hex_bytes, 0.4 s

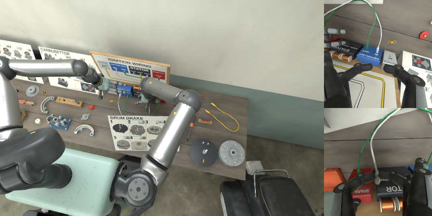R -82 1093 489, -4 99 13, -99 -6 15, 6, tips 0 -14 128, 23 89 140, 0 9 130, -23 78 145. L -321 984 525, 16 97 17, -99 15 6, 23, tips 0 21 129, 23 -103 129, 0 -19 131, -23 -103 129. Base. Camera 1208, 0 93 38, 100 0 0

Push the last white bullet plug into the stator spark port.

832880A0A800800800FFF8008008008008008008008008008008008008A189A3396857EF472D18800800800800800800800800800800800800800800800
